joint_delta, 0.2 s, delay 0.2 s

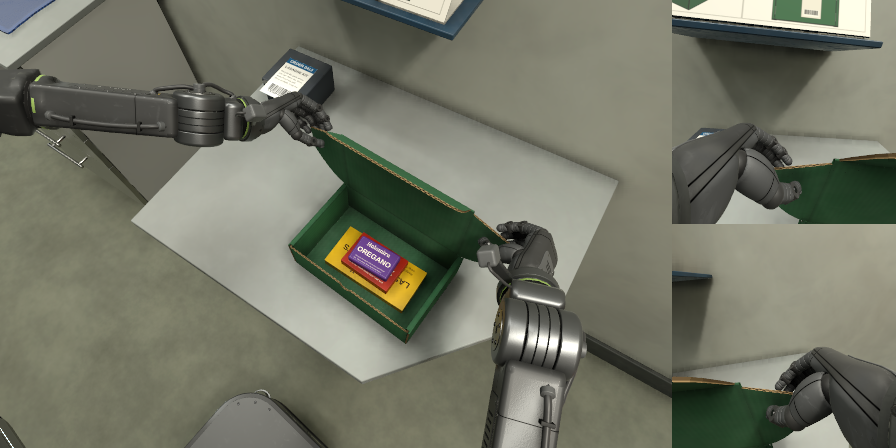R joints 30 30 -26 93 37 -52 62, 638 -156 202, 25 66 -71, 94 -35 0, 19, tips 13 22 105, 17 54 106, 3 55 105, -10 56 102, -23 57 91. L joints 71 51 -92 97 26 -32 121, 628 160 202, 29 -65 -70, -91 -41 0, 20, tips 13 -23 104, 17 -55 105, 3 -55 105, -11 -55 102, -23 -56 91. Torso joints 836. Base. Camera 329 -186 751, 30 35 -89, 65 -76 -8

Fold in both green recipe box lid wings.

R499497499501496500502482t500510500i500489500m500490500r500491500l501498500 L498497502501497497502490t500496500i500506500m500508500r500509500l500507500 B500500500
